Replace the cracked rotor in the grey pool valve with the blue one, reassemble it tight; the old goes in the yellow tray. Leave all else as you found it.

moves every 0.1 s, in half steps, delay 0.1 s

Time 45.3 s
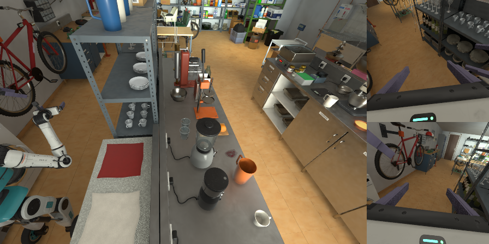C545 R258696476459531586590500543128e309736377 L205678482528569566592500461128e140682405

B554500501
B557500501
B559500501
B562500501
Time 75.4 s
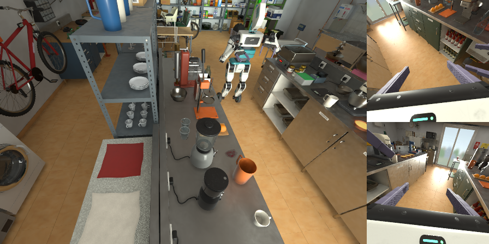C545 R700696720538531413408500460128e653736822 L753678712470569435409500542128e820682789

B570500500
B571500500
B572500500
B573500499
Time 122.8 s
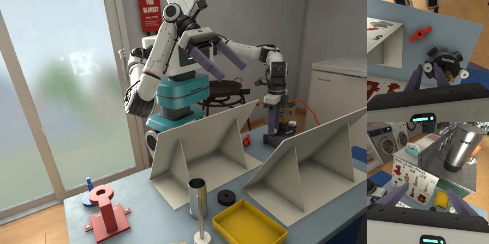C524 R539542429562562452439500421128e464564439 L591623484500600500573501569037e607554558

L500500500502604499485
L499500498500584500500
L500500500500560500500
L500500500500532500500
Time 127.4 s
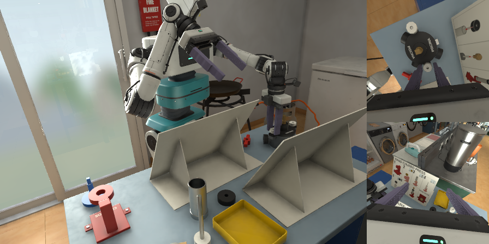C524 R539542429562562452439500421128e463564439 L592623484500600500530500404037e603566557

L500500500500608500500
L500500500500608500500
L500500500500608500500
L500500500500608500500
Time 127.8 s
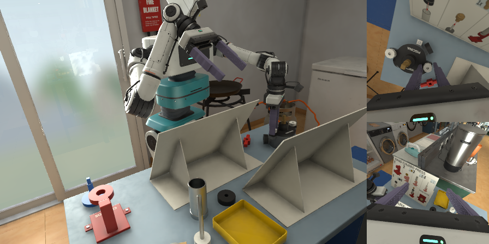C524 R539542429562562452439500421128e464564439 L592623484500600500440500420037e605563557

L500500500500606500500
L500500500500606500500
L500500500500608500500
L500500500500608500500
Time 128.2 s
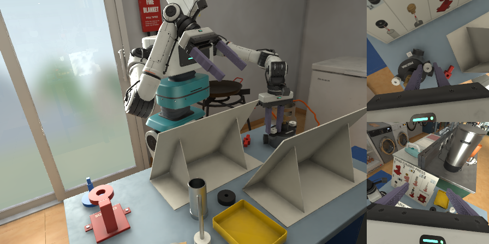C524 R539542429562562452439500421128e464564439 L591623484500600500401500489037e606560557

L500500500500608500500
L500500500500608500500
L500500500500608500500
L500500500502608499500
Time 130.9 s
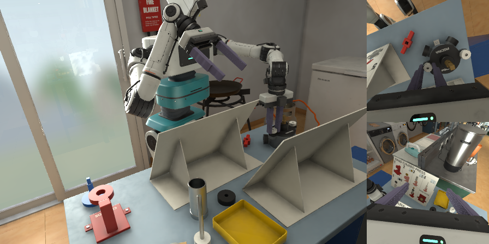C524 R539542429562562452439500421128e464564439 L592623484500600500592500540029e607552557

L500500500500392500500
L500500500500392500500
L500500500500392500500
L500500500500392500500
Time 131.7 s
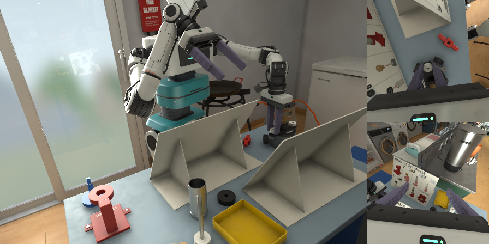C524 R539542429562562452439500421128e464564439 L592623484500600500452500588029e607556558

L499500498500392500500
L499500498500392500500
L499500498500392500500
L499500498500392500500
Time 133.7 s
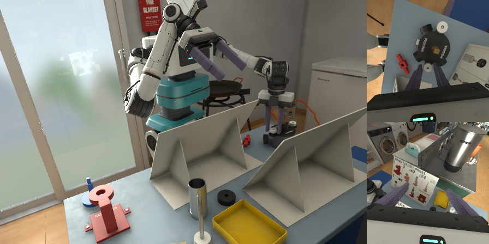C524 R539542429562562452439500421128e463564439 L592623484500600500583500445037e602569557

L500500500500598500500
L500500500500606500500
L500500500500608500500
L502498499500608500500
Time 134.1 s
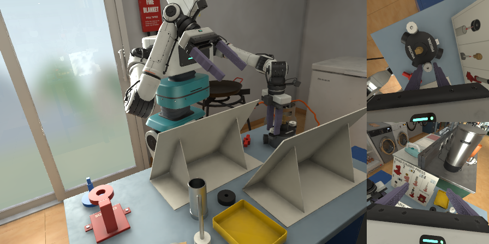C524 R539542429562562452439500421128e463564439 L591623484500600501519500402037e603566557

L500500500500608500500
L500500500500606500500
L500500500500606500500
L500500500500608500500
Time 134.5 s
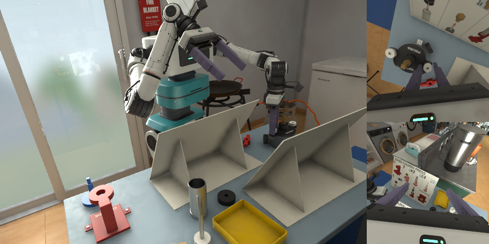C524 R539542429562562452439500421128e463564439 L592623484501600500441501419037e605562557

L500500500501608502500
L500500500501608502500
L500500500500608500500
L500500500498608501500
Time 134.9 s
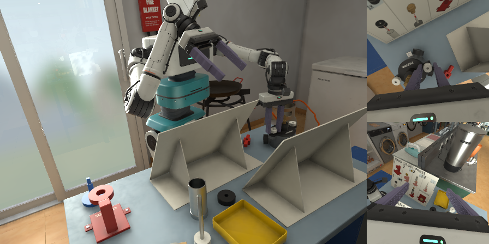C524 R539542429562562452439500421128e463564439 L592623484500600500401500490037e606559557

L500500500500608500500
L500498500500608500500
L500498500500608500500
L500500500500606500500
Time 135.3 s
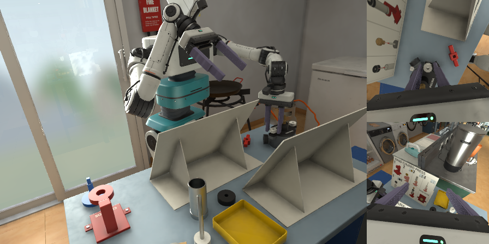C524 R539542429562562452439500421128e463564439 L592622484500600500425500567037e607557557

L500500500500606500500
L500500500500608500500
L500500500500608500500
L500500500502608499500
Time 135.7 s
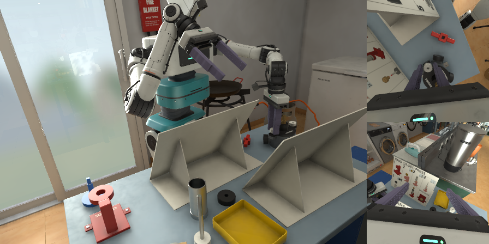C524 R539542429562562452439500421128e463564439 L591622484500600499498501600037e607555558

L500500500502608499500
L500500500500608500500
L500500500500608500500
L500500500500608500500
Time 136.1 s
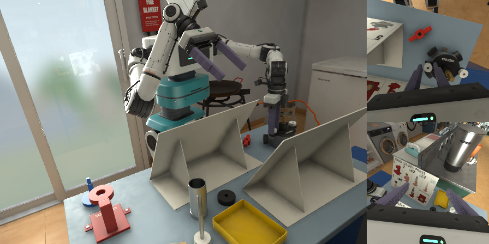C524 R539542429562562452439500421128e463564439 L592623484500600500573500568037e607553557

L500500500500604500485
L500500500502584499500
L500500500502560499500
L500500500500532500500
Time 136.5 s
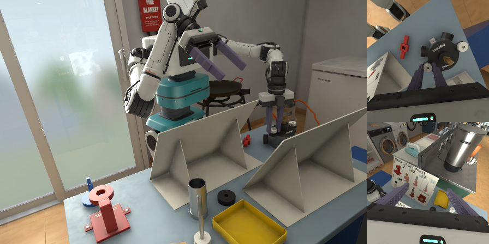C524 R539542429562562452439500421128e463564439 L592623484500600500600500505029e607551557

L500500500500510500500
hold
L500500500500500500504
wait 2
L500500500500476500500
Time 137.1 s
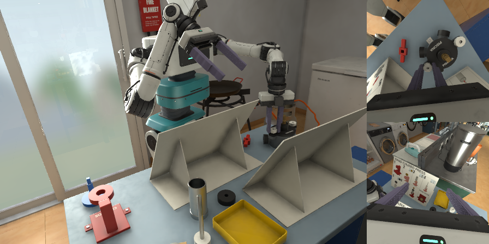C524 R539542429562562452439500421128e463564439 L592623484500600500600500496029e607551557

L500500500500450500500e499512503
L500500500500424500500
L500500500500402500500
L500500500500394500500
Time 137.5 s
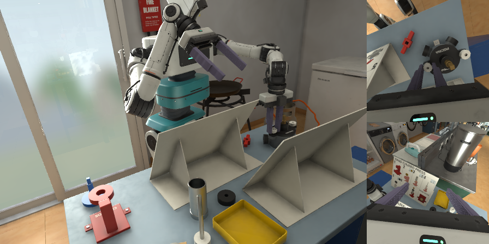C524 R539542429562562452439500421128e463564439 L592623484500600500592500540029e607553557

L500500500500392500500
L500500500500392500500
L500500500500392500500
L499500498500392500500
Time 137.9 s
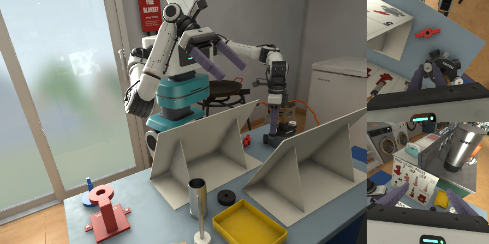C524 R539542429562562452439500421128e463564439 L592623484500600500532500595029e607554557

L499500498500392500500
L499500498500392500500
L499500498500394500500
L499500498500394500500
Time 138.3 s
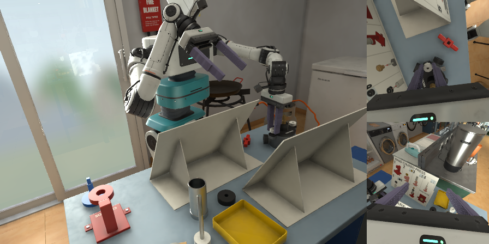C524 R539542429562562452439500421128e463564439 L592622484500600500452500588029e607556557

L499500498500392500500
L499500498500392500500
L499500498500392500500
L499500498500392500500
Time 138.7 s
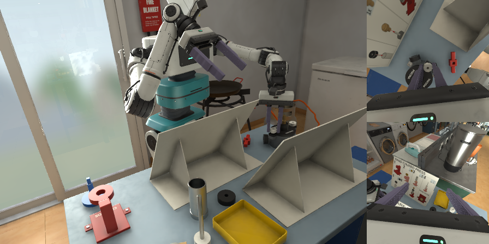C524 R539542429562562452439500421128e463564439 L592622484500600500403500524029e606558557

L499500498499392498500
L499500498499392498500
L499500498500392500500
L499500498500392500500e494516496
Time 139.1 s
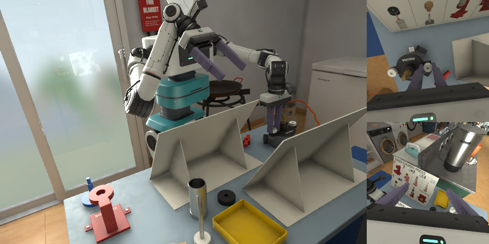C524 R539542429562562452439500421128e463564439 L592622484500600500417500444029e606560557

L499500498500392500500
L499500498500392500500
L499500498500392500500
L499500498500392500500
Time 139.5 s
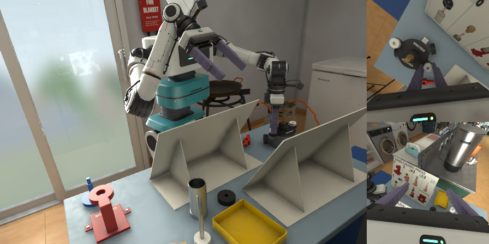C524 R539542429562562452439500421128e464564439 L592622484500600500485500401029e605563557

L500500500500392500500
L500500500500392500500
L500500500500396500510e489522496
L500500500500416500508
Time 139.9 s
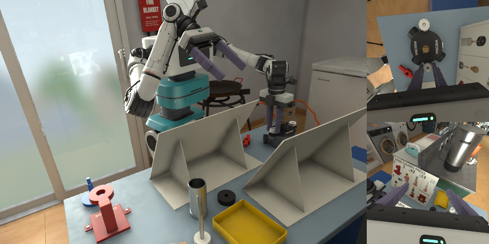C524 R539542429562562452439500421128e464564439 L592622484500600500563500422029e603566557

L500500500500444500500
L500500500500490500500
L500500500502536499500
L500500500502574499500
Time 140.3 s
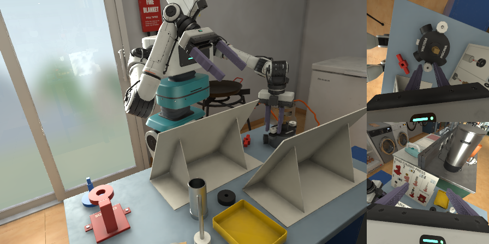C524 R539542429562562452439500421128e464564439 L591622484500600500581500441037e602569557

L500500500500596500500
L500500500498604501500
L500500500500606500500
L502500499500606500500
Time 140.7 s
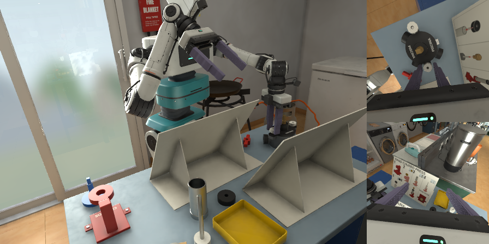C524 R539542429562562452439500421128e464564439 L591622484500600500521500402037e604566557

L500500500500606500500
L500498500500606500500
L500500500500606500500
L500500500500606500500
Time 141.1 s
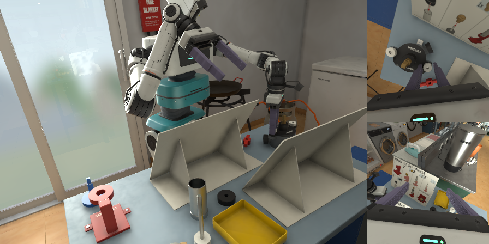C524 R539542429562562452439500421128e464564439 L592622484500600500443500418037e605562557

L500500500500606500500
L500500500500606500500
L500500500501606502500
L500500500500606500500
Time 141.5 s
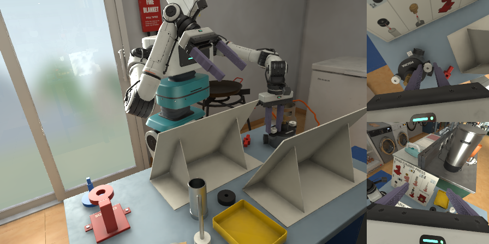C524 R539542429562562452439500421128e464564439 L591622484500600500401500486037e606559557

L500500500500602500485
L500500500500584500500
L502500499500560500500
L500500500500532500500
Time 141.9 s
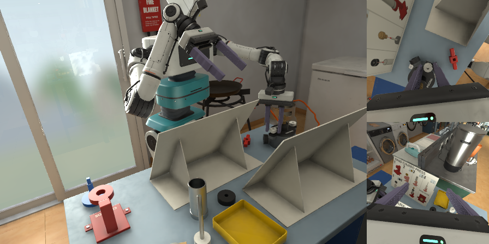C524 R539542429562562452439500421128e464564439 L592622484500600500415501552037e606557557

hold
hold
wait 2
L500500500500482500504
L500500500500460500500
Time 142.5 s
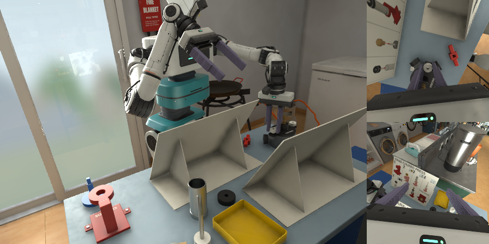C524 R539542429562562452439500421128e464564439 L592622484500600500420501560029e607557557

L500500500500438500500
L500498500500422500500
L500498500500416500500
L500498500500416500500
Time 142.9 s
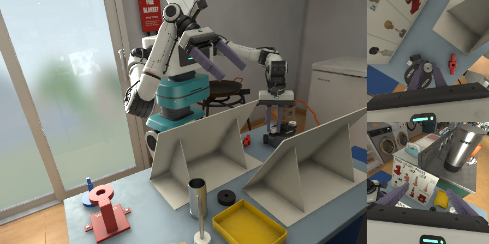C524 R539542429562562452439500421128e464564439 L591622484500600500402500519029e606558557

L500498500500432500500
L500498500500452500500
L500498500500474500500
hold
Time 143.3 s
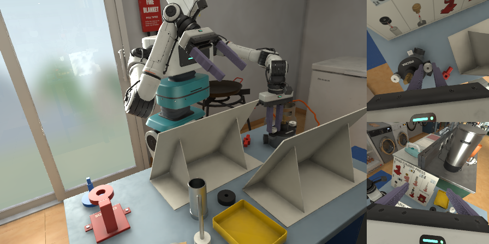C524 R539542429562562452439500421128e464564439 L592622484500600500405500468029e606559557

hold
L496486502500502500500e500500500
L489472505500506500500e502498504
L471478514500516500500e504500507
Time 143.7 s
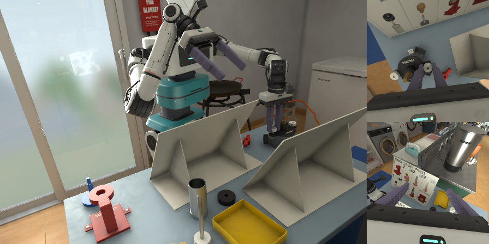C524 R539542429562562452439500421128e464564439 L592620484500600500406500465029e606559557

L457492526500524500500e507504514
L446508540500530500500e510508520
L443518551501536502500
L452524560501536502500
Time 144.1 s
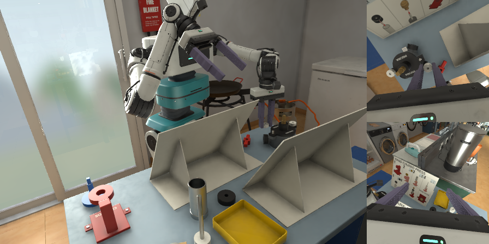C524 R539542429562562452439500421128e464564439 L583618489501600499402501481029e607559560

L466530566503536501500
L488536569503536501500
L506540569501536502500
L522540565501538502500
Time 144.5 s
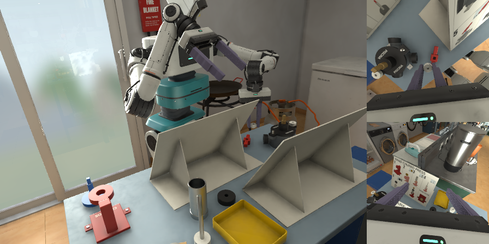C524 R539542429562562452439500421128e464564439 L575625504501600500400501510029e611563569

L535538561500536500500
L545538554500536500500
L548538545502534499500
L539534532502526499500
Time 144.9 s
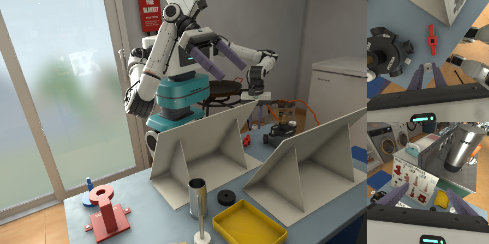C524 R539542429562562452439500421128e464564439 L582634517500600499407500537029e615565585

L524530517500516500500
L511528508500508500500
L504524503
L501512497
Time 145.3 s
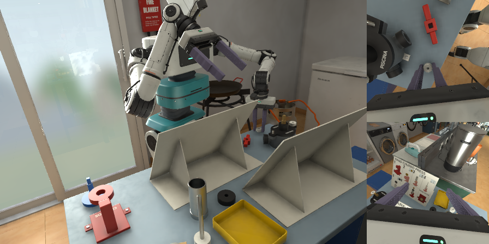C524 R539542429562562452439500421128e464564439 L588641522500600500413500550029e615566592

L499504498
hold
hold
L500500500500500500513
hold
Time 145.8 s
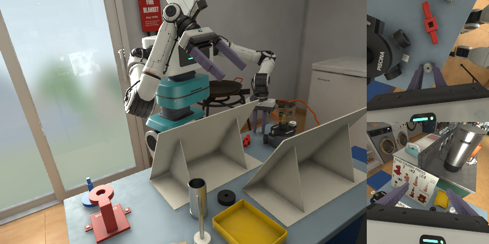C524 R539542429562562452439500421128e464564439 L588643522500600500414500550029e615566592

hold
hold
L500496500
L500480500
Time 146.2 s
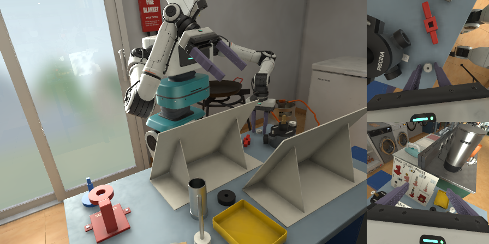C524 R539542429562562452439500421128e464564439 L588642522500600500414500550042e615566592

L502462499500502500500
L504452496500514500500
L510448493500524500500
L518448487500530500500
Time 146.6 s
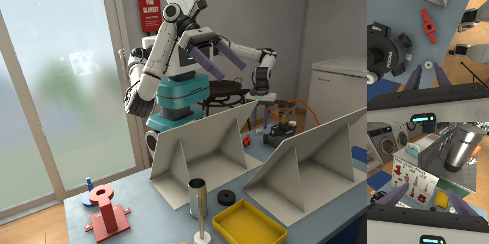C524 R539542429562562452439500421128e464564439 L589634521500600499417501556042e616563592

L524450481500534500500
L529452477501534502500
L534454474502534499500
L537460472502534499500
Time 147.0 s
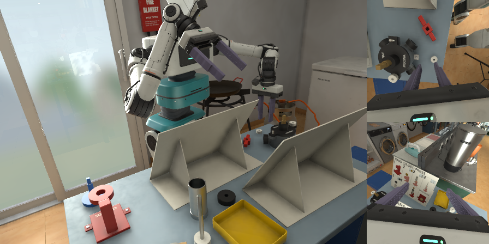C524 R539542429562562452439500421128e464564439 L595623517500600500434500575042e617558590

L538464469500534500500
L542468468500534500500
L546472466500532500500
L546476463499534498500
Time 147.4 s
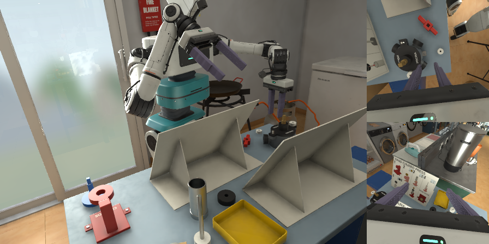C524 R539542429562562452439500421128e464564439 L604615510500600500456499590042e617553584

L547482465499534498500
L546492466500532500500
L544500467500530500500
L536504473499524498500
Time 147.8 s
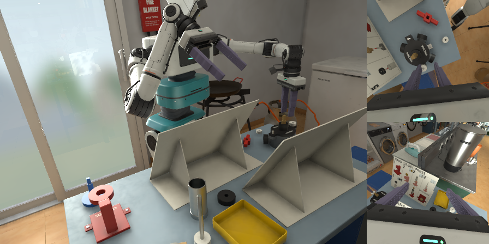C524 R539542429562562452439500421128e464564439 L614612502499600500480499598042e616550578

L524504481499518498500
L512502492
hold
L500500500
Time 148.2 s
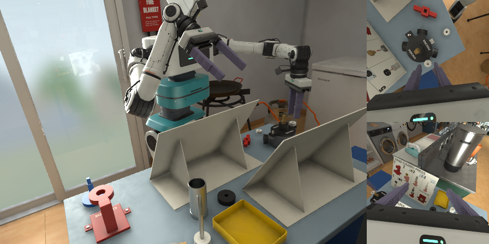C524 R539542429562562452439500421128e464564439 L619612499500600500491500600042e615550574

hold
L500504500
L500516500
L500530500
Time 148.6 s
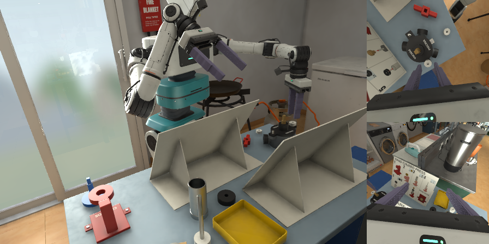C524 R539542429562562452439500421128e464564439 L619613499500600500491500600042e615550574

L500536500
L500536500
L500532500
L500526500500500500480
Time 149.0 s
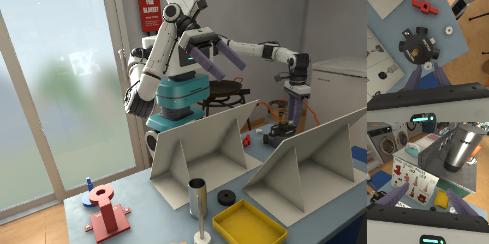C524 R539542429562562452439500421128e464564439 L619621499500600500491500600042e615553574

L500516500
L502506499
hold
hold
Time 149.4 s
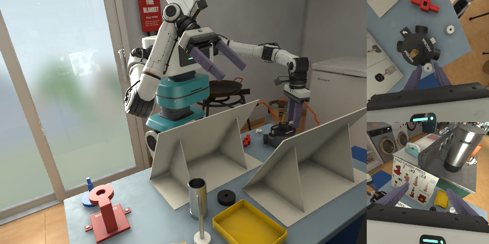C524 R539542429562562452439500421128e464564439 L619624499500600500491500600034e614555574

L499500498
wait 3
L499500498497478499490
L499500498497454499500
L499500498498428501500
